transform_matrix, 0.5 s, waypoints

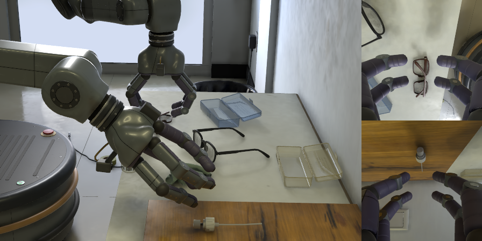R 639 -648 113, 79 -3 -62, 3 100 0, 42, tips 22 -31 176, 22 30 176, -22 30 176, -22 -30 176. L 556 -185 53, 0 0 -100, -100 1 0, 48, tips 22 34 156, 22 -34 156, -22 -34 156, -22 34 156. Camera 618 -1554 585, -1 93 -37, 100 2 1
right matrix: -0.616 0.032 0.787 0.639 0.017 0.999 -0.028 -0.648 -0.788 -0.004 -0.616 0.113; gripper: 0.042; thumb: 0.022 -0.031 0.176; index: 0.022 0.030 0.176; middle: -0.022 0.030 0.176; ring: -0.022 -0.030 0.176
left matrix: -0.006 -1.000 0.001 0.556 -1.000 0.006 0.002 -0.185 -0.002 -0.001 -1.000 0.053; gripper: 0.048; thumb: 0.022 0.034 0.156; index: 0.022 -0.034 0.156; middle: -0.022 -0.034 0.156; ring: -0.022 0.034 0.156

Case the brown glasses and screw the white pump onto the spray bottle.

right matrix: -0.616 0.032 0.787 0.639 0.017 0.999 -0.028 -0.648 -0.787 -0.004 -0.617 0.106; gripper: 0.043; thumb: 0.022 -0.032 0.176
left matrix: -0.005 -1.000 -0.001 0.556 -1.000 0.005 0.005 -0.185 -0.005 0.001 -1.000 0.047; gripper: 0.049; ring: -0.022 0.033 0.156
